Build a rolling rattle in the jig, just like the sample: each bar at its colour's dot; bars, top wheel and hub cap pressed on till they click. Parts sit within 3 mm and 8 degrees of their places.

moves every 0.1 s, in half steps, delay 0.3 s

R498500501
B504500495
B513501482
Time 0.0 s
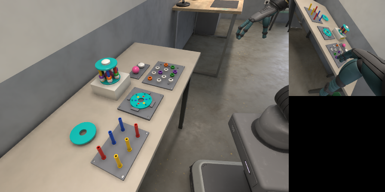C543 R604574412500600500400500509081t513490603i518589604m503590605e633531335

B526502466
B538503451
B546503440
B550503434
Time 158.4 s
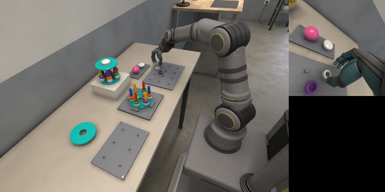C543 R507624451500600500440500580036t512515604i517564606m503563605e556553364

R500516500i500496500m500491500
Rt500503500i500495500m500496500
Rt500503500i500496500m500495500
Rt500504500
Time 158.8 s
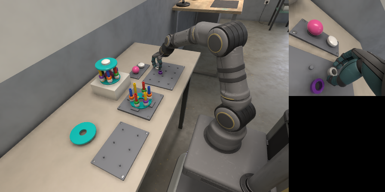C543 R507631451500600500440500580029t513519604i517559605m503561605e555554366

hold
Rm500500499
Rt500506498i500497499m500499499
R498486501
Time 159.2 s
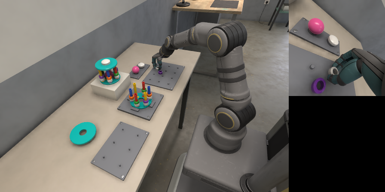C543 R507631451500600500440500580020t513521604i517554605m503554605e555554366

R497462499t500507499i500495499m500497500
R490442483t500506499
R475434454m501496499
R462440425
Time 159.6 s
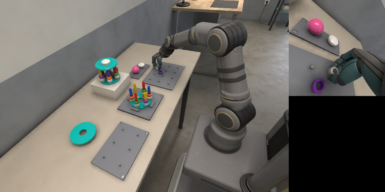C543 R507630451500600500440500580019t513523604i518554605m503555605e555554366

R450448404
R445456393
R443458390
R443458390
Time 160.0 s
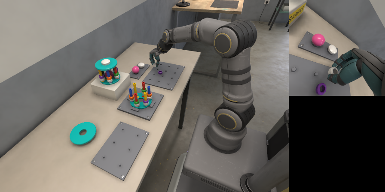C543 R502620442500600500440500580018t513523604i518553605m504554605e557551359

R443458390
R442460390
R441462389
R441466389
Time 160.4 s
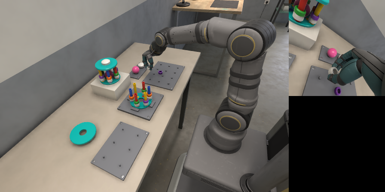C543 R493612423500600500440500580018t513522604i518553605m504554605e563548349

R441472389
R448488400
R462508425
R478520455
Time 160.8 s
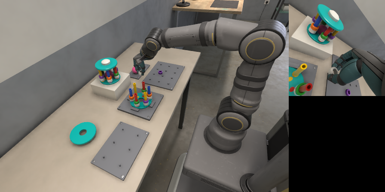C543 R483606404500600500440500580018t513522604i518553605m504554605e567547344

R488516479
hold
Rt501507499
hold
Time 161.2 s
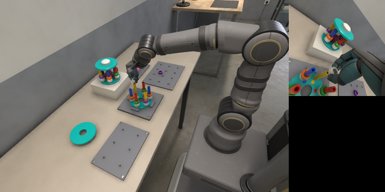C543 R477607391500600500440500580018t513522604i518553605m504554605e567547343

hold
hold
hold
R500502504
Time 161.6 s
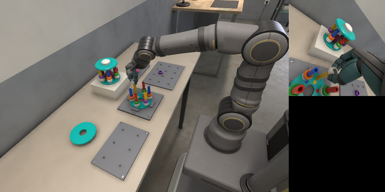C543 R477608391500600500440500580018t513522605i518553605m504554605e566547343

hold
hold
hold
R499500503
R497502503
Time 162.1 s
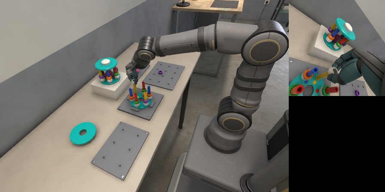C543 R477608391500600500440500580018t513522605i518553605m504554605e566547343

R497508503
R499512503
R500520500
R500528500
R500550500
R499568503
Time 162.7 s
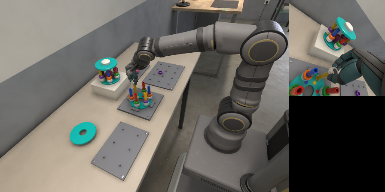C543 R477609392500600500440500580018t513522605i518553605m504554605e566547343

R501578502
R501572502
R500550500
hold
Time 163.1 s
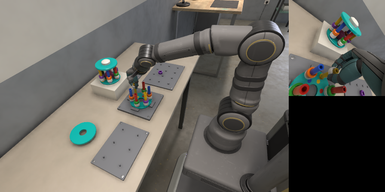C543 R477616391500600500440500580018t513522605i518553605m504554605e564548344

hold
hold
hold
R501502502t501504499i500498499m500499499
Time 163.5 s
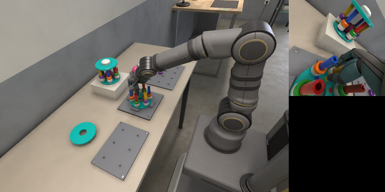C543 R477626391500600500440500580018t513522605i518553605m504554605e561548345

Rt501500500i500499500m500499500
Rt500499500i500501500m500501500
R501496502t499498500i500502500m500502500
R500476500t499498500i500503500m500503500
R498450501t500497500i500503500m500503500
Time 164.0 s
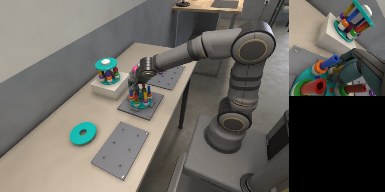C543 R477626391500600500440500580020t514521605i518553605m504554605e561548345

R498420501t500495500i500507500m500506500
R502400505t500500499i500503500m500502500
R514406520500494500500t500496500i500506500m500505500
R530426541500486500500
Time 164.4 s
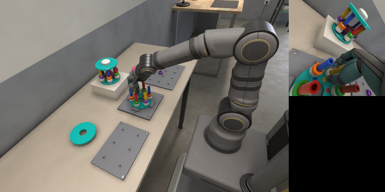C543 R477621391500600500440500580025t513519605i518556605m504557605e562548345

R546464567500482500500t499497500
R561494587500480500500
R568514597500480500500
R571524599500480500500
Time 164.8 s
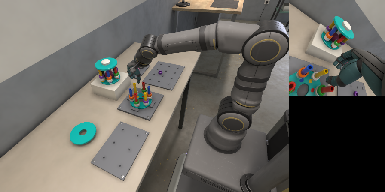C543 R480607396500600500437500577035t513515605i518563605m504563605e567547343

R572530601500480500500
R572532601500480500500
R571532599502480499500
R569534598502480499500
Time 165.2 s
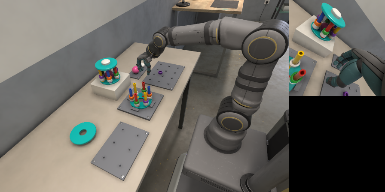C543 R491609412500600500428500569036t512515605i518563605m504563605e569547344

R568536597502480499500
R563538590501480502500
R548544566501484502500
R529544540
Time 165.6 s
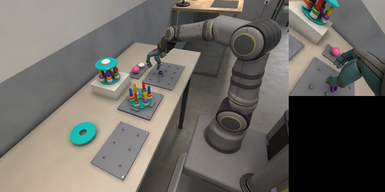C543 R503615429500600499420501560036t512515605i518563605m504563605e565548349

R512534517
hold
hold
hold
